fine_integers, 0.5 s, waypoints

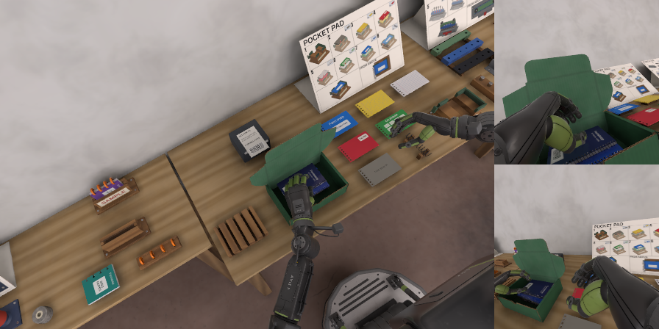R 462 -215 201, 15 76 -63, 97 -1 23, 25, tips 15 27 125, 21 67 125, 4 67 125, -12 67 122, -28 69 109. L 527 63 96, 52 -58 -62, -75 4 -66, 24, tips 15 -27 124, 21 -67 125, 4 -66 125, -13 -67 121, -28 -69 109. Base. Camera 187 324 1070, 46 -12 -88, -49 -86 -15
46235,-21541,20097,-16789,-18548,-10155,2510,1455,2658,12460,2093,6677,12542,410,6660,12505,-1241,6750,12175,-2764,6947,10947,52659,6321,9620,-16675,22053,-13257,2448,1490,-2694,12431,2136,-6680,12493,382,-6605,12512,-1261,-6679,12106,-2766,-6875,10911,0,0,0

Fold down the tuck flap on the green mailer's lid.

55130,-16870,19250,-16125,-16455,-9407,2509,1461,2636,12463,2091,6689,12505,411,6653,12572,-1245,6772,12179,-2758,6931,10946,52507,6175,22436,-18982,20770,-8986,2437,1462,-2707,12428,2133,-6674,12490,385,-6612,12509,-1258,-6685,12103,-2721,-6840,10912,-2,6,4
